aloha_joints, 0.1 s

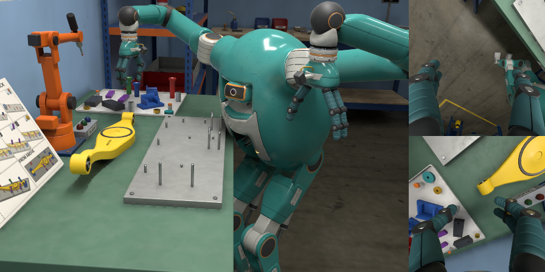R joints 109 117 -71 126 112 -92 14, 352 -388 981, -1 0 -100, 92 39 -1, 68, tips 0 -46 146, 12 39 147, -12 39 147. L joints 129 129 -82 120 -67 107 -68, 300 466 1034, -1 -1 -100, 0 -100 1, 126, tips 0 75 145, 12 -74 147, -12 -74 147. Torso joints 397. Base. Camera 1042 1059 1330, -55 -76 -34, -82 58 3
[2.249, 2.258, -1.429, 2.102, -1.174, 1.865, -1.194, 1.00, 0.000, 0.075, 0.145, 0.012, -0.074, 0.147, -0.012, -0.074, 0.147, 1.901, 2.033, -1.247, 2.207, 1.955, -1.600, 0.242, 0.54, 0.000, -0.046, 0.146, 0.012, 0.039, 0.147, -0.012, 0.039, 0.147, 0.397, 0.000, 0.000, 0.000]

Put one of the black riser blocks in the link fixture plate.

[2.249, 2.257, -1.429, 2.102, -1.174, 1.866, -1.193, 1.00, 0.000, 0.075, 0.145, 0.012, -0.074, 0.147, -0.012, -0.074, 0.147, 1.848, 2.138, -1.311, 2.091, 1.918, -1.565, 0.226, 0.53, 0.000, -0.042, 0.146, 0.012, 0.041, 0.147, -0.012, 0.041, 0.147, 0.397, 0.000, 0.000, 0.000]
